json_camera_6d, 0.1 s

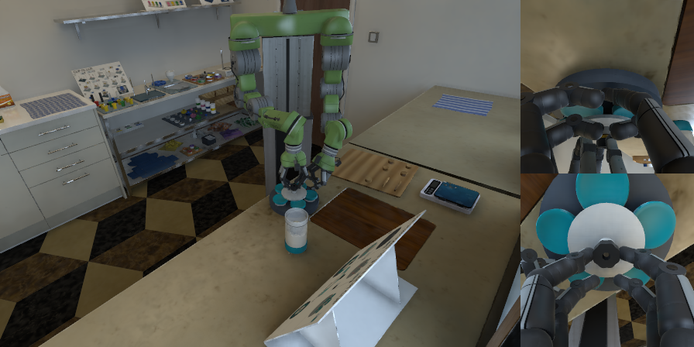R 129 39 1196, 5 84 54, -99 10 -7, 23, tips 18 -20 147, 18 19 147, -18 15 146, -18 -17 145. L 213 56 1235, -36 88 30, 47 45 -76, 0, tips 0 0 147, 18 -11 108, -18 -11 108, -18 11 108. Base. Camera 759, -5 -84 -54
{"right": {"position": [0.129, 0.039, 1.196], "rotation": [0.111, 0.530, -0.841, -0.993, 0.100, -0.068], "gripper": 0.023, "thumb": [0.018, -0.020, 0.147], "index": [0.018, 0.019, 0.147], "middle": [-0.018, 0.015, 0.146], "ring": [-0.018, -0.017, 0.145]}, "left": {"position": [0.213, 0.056, 1.235], "rotation": [0.806, 0.131, 0.578, 0.470, 0.451, -0.758], "gripper": 0.000, "thumb": [0.000, 0.000, 0.147], "index": [0.018, -0.011, 0.108], "middle": [-0.018, -0.011, 0.108], "ring": [-0.018, 0.011, 0.108]}, "base": [0.000, 0.000, 0.000]}

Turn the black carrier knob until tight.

{"right": {"position": [0.130, 0.039, 1.196], "rotation": [0.050, 0.536, -0.843, -0.998, 0.067, -0.016], "gripper": 0.007, "thumb": [0.018, 0.001, 0.137], "index": [0.018, -0.012, 0.131], "middle": [-0.018, -0.011, 0.132], "ring": [-0.018, 0.009, 0.132]}, "left": {"position": [0.213, 0.058, 1.237], "rotation": [0.807, 0.126, 0.577, 0.470, 0.454, -0.757], "gripper": 0.000, "thumb": [0.001, 0.002, 0.148], "index": [0.018, -0.012, 0.109], "middle": [-0.018, -0.012, 0.108], "ring": [-0.018, 0.012, 0.108]}, "base": [0.000, 0.000, 0.000]}
